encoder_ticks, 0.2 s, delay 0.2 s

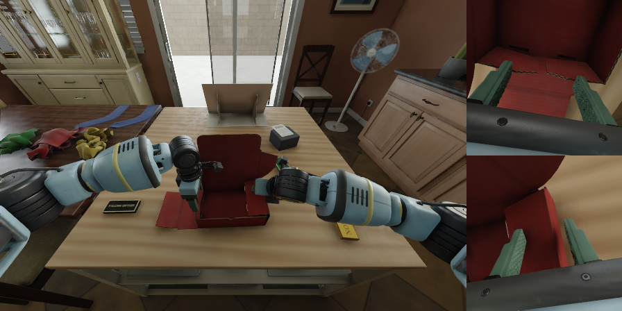R joints 91 37 -80 113 38 -73 79, 544 -104 81, 53 18 -83, 3 -98 -20, 50. L joints 103 31 -85 96 77 -88 -25, 513 128 81, -1 -1 -100, -100 -1 1, 78. Torso joints 388. Base. Head 0 42. Camera 202 0 558, 74 0 -67, 0 -100 0
3079,2468,1142,3333,2486,1218,2949,50,3220,2395,1083,3137,2929,1043,1764,78,388,0,0,2048,2049,2526

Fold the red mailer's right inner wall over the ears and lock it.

3092,2427,1109,3303,2467,1191,2953,31,3208,2392,1074,3124,2923,1053,1755,79,387,0,0,2048,2047,2526
